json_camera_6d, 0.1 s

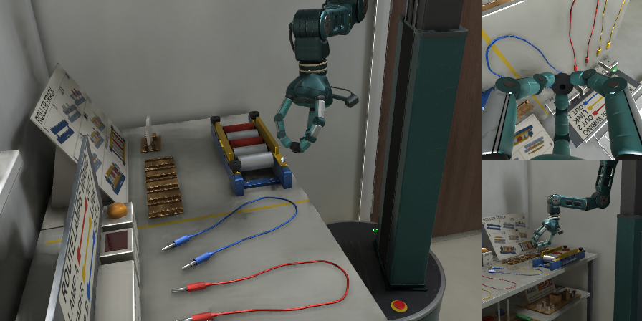R 119 -35 976, -25 95 -18, -46 -28 -85, 24, tips 0 -19 152, 18 11 151, -17 10 152. Base. Camera 603, -5 -89 -46
{"arm": {"position": [0.119, -0.035, 0.976], "rotation": [0.855, 0.127, -0.503, -0.456, -0.278, -0.845], "gripper": 0.024, "thumb": [0.000, -0.019, 0.152], "index": [0.018, 0.011, 0.151], "middle": [-0.017, 0.010, 0.152]}, "base": [0.000, 0.000, 0.000]}

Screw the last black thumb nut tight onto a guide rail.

{"arm": {"position": [0.115, -0.037, 1.011], "rotation": [0.966, 0.223, -0.132, -0.103, -0.137, -0.985], "gripper": 0.009, "thumb": [0.000, -0.009, 0.147], "index": [0.005, 0.003, 0.145], "middle": [-0.004, 0.002, 0.144]}, "base": [0.000, 0.000, 0.000]}
